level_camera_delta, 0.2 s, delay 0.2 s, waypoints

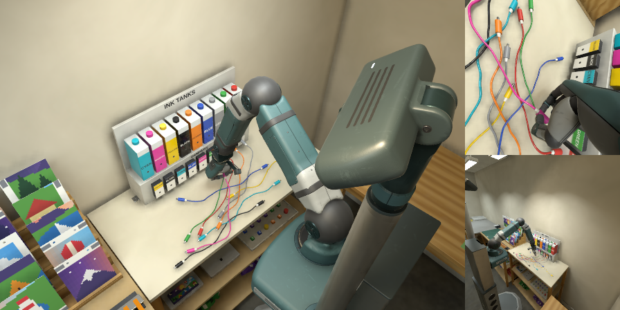R -24 1136 936, 43 81 39, -86 50 -10, 1, tips 18 33 107, 19 54 110, 7 45 62. Base. Camera 1197, 0 74 68, 100 -1 0

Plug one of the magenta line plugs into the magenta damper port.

R467507518498470490499t501518489i505478482m500500500 B500500500
